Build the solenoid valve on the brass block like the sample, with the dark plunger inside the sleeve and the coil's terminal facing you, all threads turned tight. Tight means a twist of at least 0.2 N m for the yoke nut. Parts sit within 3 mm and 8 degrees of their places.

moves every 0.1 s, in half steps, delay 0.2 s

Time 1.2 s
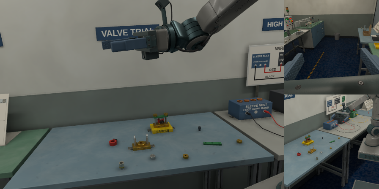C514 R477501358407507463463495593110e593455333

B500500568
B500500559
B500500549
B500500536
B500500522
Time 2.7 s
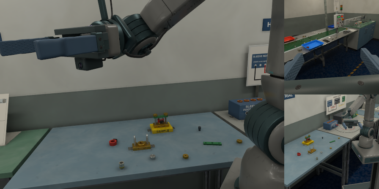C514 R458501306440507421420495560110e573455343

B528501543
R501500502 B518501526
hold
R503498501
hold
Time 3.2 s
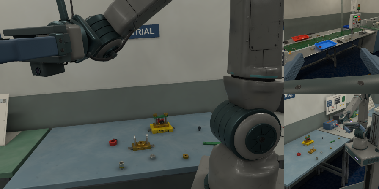C514 R451501294454507412411495546110e556455350

hold
hold
hold
R501500502500500500460
R502508510500500500460
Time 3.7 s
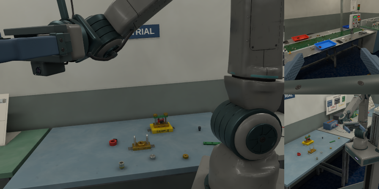C514 R451501295453507412412495547110e556455350

R504518522502496499460
R509534542506488498467
R512550557509478497500
R517562566517462494500
R521566569523448492500
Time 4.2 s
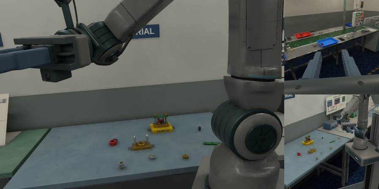C514 R452505299456509410410494543038e553455350

R524566572525440493500
R524566572526438495500
R526564573527438499500
R525562574528438501500
R523562577527438503500
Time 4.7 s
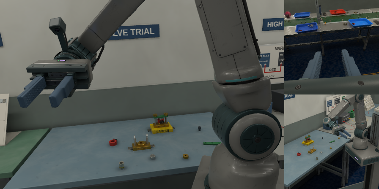C514 R458523319504530405400495494038e530458352

R521564577524438506500
R520562580522436509500
R518562581521436512500
R519562582520436514500
R517562583516436515500
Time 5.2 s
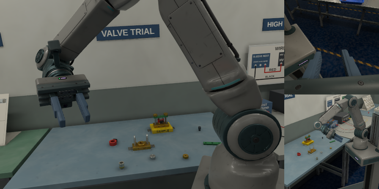C514 R464539339549550429419497442038e509466355

R516562586514436516500
R512562587512436517500
R510562588511436517500
R510562586509436518500
R510562586506434517500
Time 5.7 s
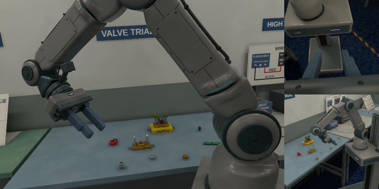C514 R468555361569566470462497407038e500472356

R508560586504434516500e498500494
R505562585500434517500
R503562584499434515500
R503562584498434513500
R500564583497434514500
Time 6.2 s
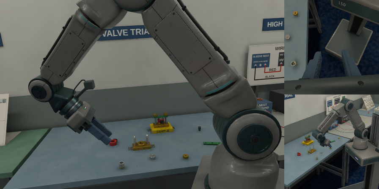C514 R470571383564576511519498402038e499472356

R499564581494432513500
R501564578494432513500
R501568578493436511500
R500572577493440509500
R501574568494454506500
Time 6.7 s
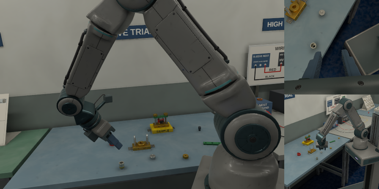C514 R471588405540583539570499429038e500472360

R501570557498470505500
R500554536499484503500
R500536517
R500518506
hold
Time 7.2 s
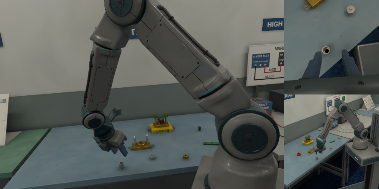C514 R471604419525586545588499452038e494478367

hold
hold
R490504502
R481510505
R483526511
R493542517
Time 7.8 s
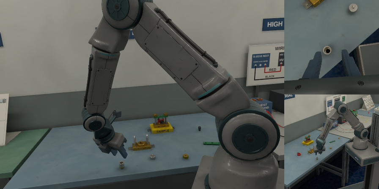C514 R470606420525586545588500452038e492480368

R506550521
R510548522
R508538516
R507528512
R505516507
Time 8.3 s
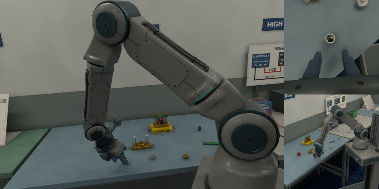C514 R470617424525586545588500452038e485488371

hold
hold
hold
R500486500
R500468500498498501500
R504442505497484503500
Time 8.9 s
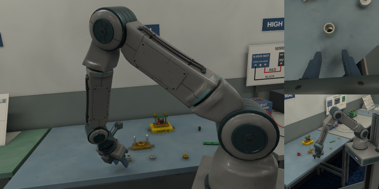C514 R470620426525586545588500452038e483491372

R510424511495468504500
R522426526492456503500
R531448533492454501500
R525486527494468502500
R510514511
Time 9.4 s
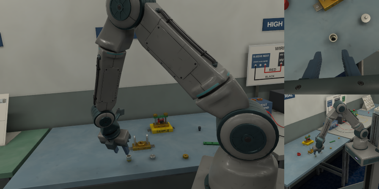C514 R472606428514588546596500471038e496478372

R501518502500498500500
R500508500
hold
hold
R499510504
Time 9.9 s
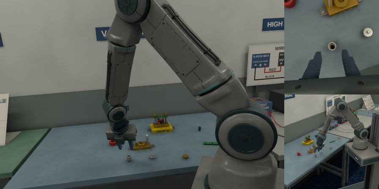C514 R475605432506589545599501485038e499476373

R501520508499500498500
R503532514
R502540518
R504546522502500499500
R503546520
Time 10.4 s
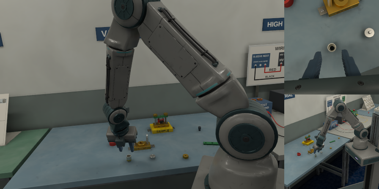C514 R476609433507589545599500485038e496479374

R504538516
R502526512
R500512506
hold
hold
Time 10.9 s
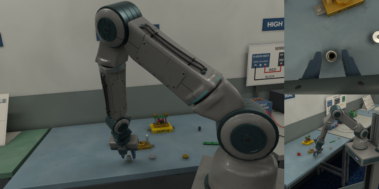C514 R477620438508589545599500485038e485489374

hold
R500500500500500500474
hold
hold
hold
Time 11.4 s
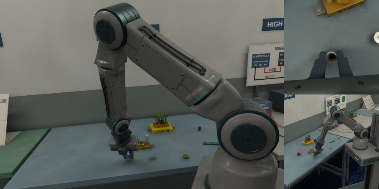C514 R476620438507589545599500485021e484489374

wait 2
R500488500
R501474502
R506452506500496500500
R514434516498490501500
R526426535498484501500
R541432555500480500500
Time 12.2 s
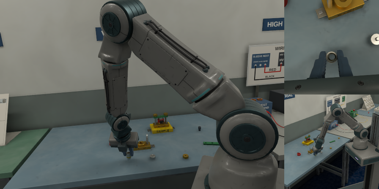C514 R477615439507589546599500486020e490484376

R552448568500476500500
R556462573500476500500
R554480572500478500500
R546494564500484500500
R529510540500490500500
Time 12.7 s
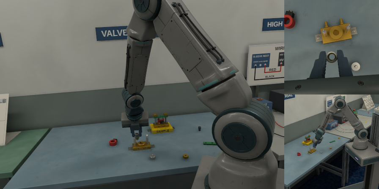C514 R486600451499589546600500502020e511473385

R515518518
R502512506
hold
hold
R502500499
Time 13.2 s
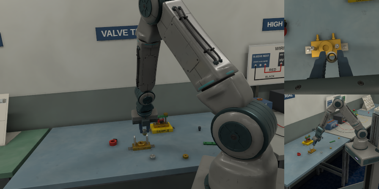C514 R494601462494589545599500513020e512475390

hold
hold
hold
hold
R494502506
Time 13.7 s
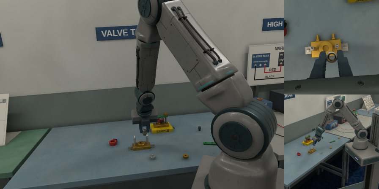C514 R494601462494589545599500512020e512475390

R486504514
R478514523
R474524528
R480536522
R491540510
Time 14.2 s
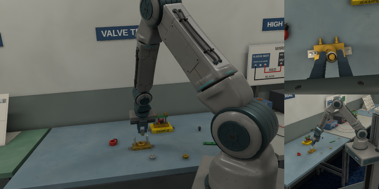C514 R492602465495589546599500512020e513476394

R496532501
R497522499
hold
hold
R500500500
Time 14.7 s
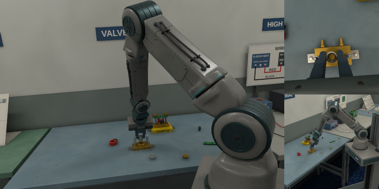C514 R489612467494589545599500512020e500485394

hold
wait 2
R502500499
R502500499
R502500499
hold
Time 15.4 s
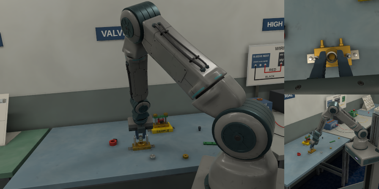C514 R489612467494589545599500512020e499486393

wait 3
R500502500
R500504500
R500506500
R500508500
R500510500
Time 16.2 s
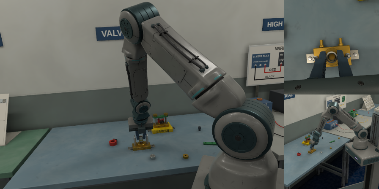C514 R489612467494589545599500512020e498486393

R500510500
R500510500
R500510500
R500510500
R500508500
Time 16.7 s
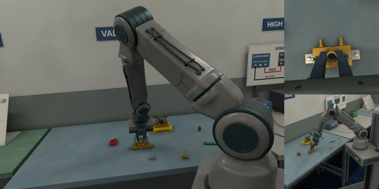C514 R489615467494589545599500512020e494490392

hold
hold
R500500500500500500500
hold
hold
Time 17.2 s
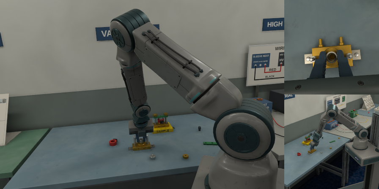C514 R489616467494589546599500512020e491491391

hold
R501500502500500500510
R500500500500500500506
R500500500
hold
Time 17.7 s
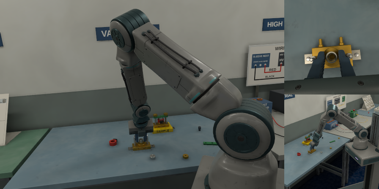C514 R489616468494589546599500512027e491491391

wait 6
R498500501
hold
hold
R500488500
R502472499
R501456497498500501500
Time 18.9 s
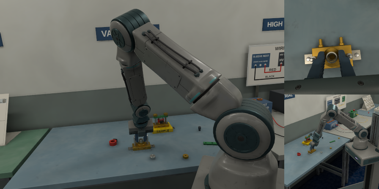C514 R489616468495589546599500512026e491491391

R506446500
R528438513
R552444520502502499500
R576464528503506501500
R594484536503508501500
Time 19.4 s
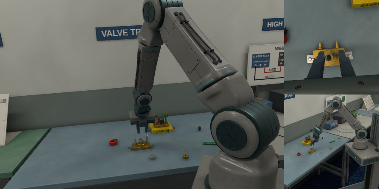C514 R493603469495589546599500512026e515478398

R607500542504510501500
R607504542504510501500
R602504540504508501500
R609504544506510500500
R609504544506510498500
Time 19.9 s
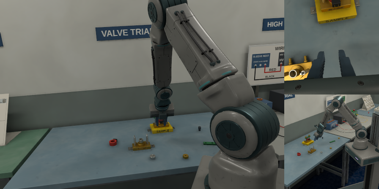C514 R518600479497587549600500504026e519477399

R604504541506510498500
R607504542504510501500
R609508542504510501500
R607510542504510499500
R603514539506510498500
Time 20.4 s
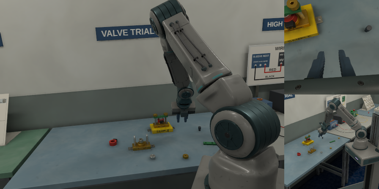C514 R543601489502585552600500496026e520483408

R594524536504508499500
R579532531504506499500
R552534520
R524528508
R507516502
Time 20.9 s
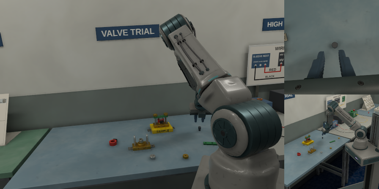C514 R570608499507583555599500488026e528493421

hold
hold
R497500499
R498502501500500500505
R498508507
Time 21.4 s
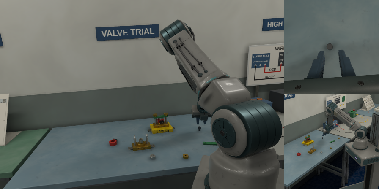C514 R572611500507583555599500488026e528497424

R499516515501500502500
R499526526
R501534532
R501532527
R500522519
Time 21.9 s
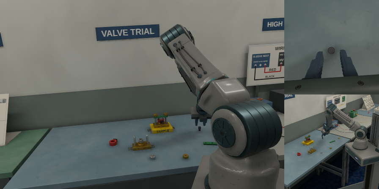C514 R572615504506583555599501488031e529500426

R500510511
hold
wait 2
R500498500500500500476
R500500500
hold
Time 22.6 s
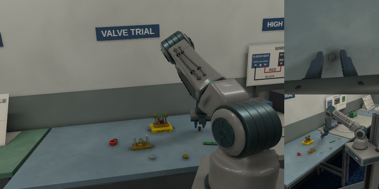C514 R572619508506583555599501488031e530506430

hold
hold
hold
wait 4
R500488500
R497472499
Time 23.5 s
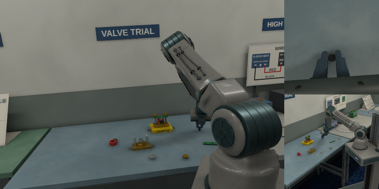C514 R572619508506583555599501488013e530506430

R487450492
R470438483
R443438472500496500500
R421450463500492500500
R406468457500490500500
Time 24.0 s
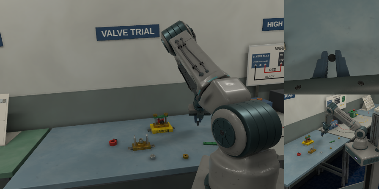C514 R569610506506583556599501488013e530498425

R403480454500490500500
R400488453500492500500
R400490453500492500500
R400490453497490499500
R400490453498490501500
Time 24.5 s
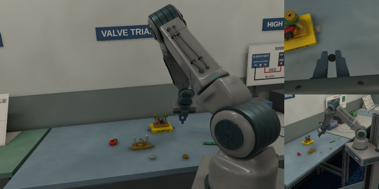C514 R543601494501583556600501497013e518487411

R402492452500492500500
R400492453500492500500
R400492453500490500500
R402492452500490500500
R400496453500490500500
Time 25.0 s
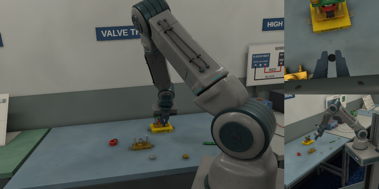C514 R519599482498583556600500504013e507482396

R401504455500492500500
R414518461500494500500
R431530467500496500500
R459534481
R485528493
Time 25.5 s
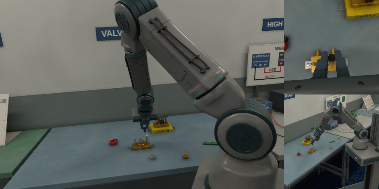C514 R493601470493583555599500512013e496482383

R500516500
hold
R500500500
hold
R500500500
R500502500
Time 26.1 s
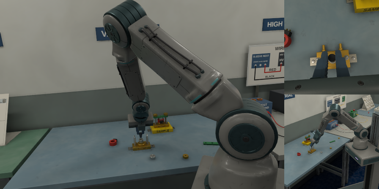C514 R489605468493583555599500512013e489488381

R502504499
R500508500
R500510500
R500510500
R500510500
R500512500
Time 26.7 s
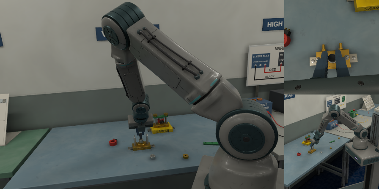C514 R489607468493583555599500512013e488489381

R500512500
R500510500
R500510500
R500510500
R500510500
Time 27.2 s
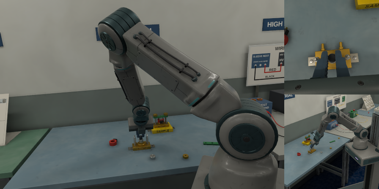C514 R489610468493583555599500512013e485492381

R500506500
hold
hold
R500500500500500500516
hold
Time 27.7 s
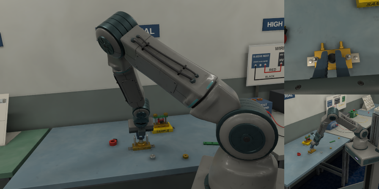C514 R489612468493583555599500512013e484494382

hold
hold
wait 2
R500488500
R500474500
R495456504500498500500
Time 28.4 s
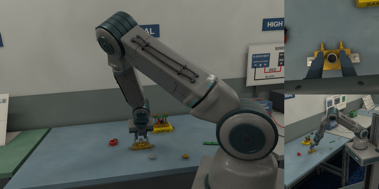C514 R489612468493583555599500512029e484494382

R488446507500492500500
R475458513498470501500
R466478517496450499500
R464492517495438498500
R465498515495436498500
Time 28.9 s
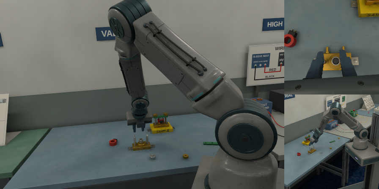C514 R487603469490583555598500517029e494484383

R466500512495436498500e529506545
R466504512495436498500
R467506510494434496500
R469506509495436493500
R472506510495436493500
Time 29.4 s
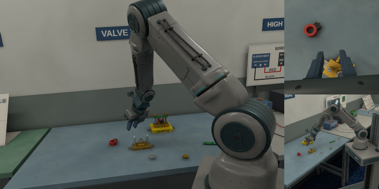C514 R477601473464586537570500571029e504483395

R474508509495436491500
R476508509496436489500
R476508509498438488500
R476508511499438485500
R477508513501438485500
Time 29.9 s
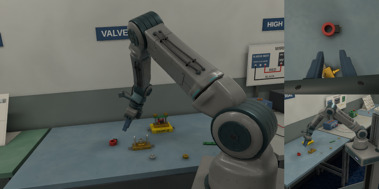C514 R470603476457590508519500598029e502492405

R479510512503438484500
R479510512505440483500
R479510514507440483500
R479510514509438484500
R482512515513438483500
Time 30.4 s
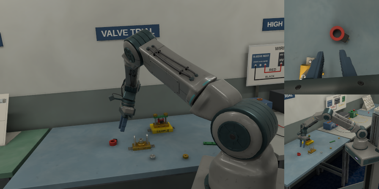C514 R464605479471595489463500593029e497505411

R483512517515440484500
R481514518516440486500
R481516518517442488500
R479520518517446489500e470534487
R479524518516454492500e469536486
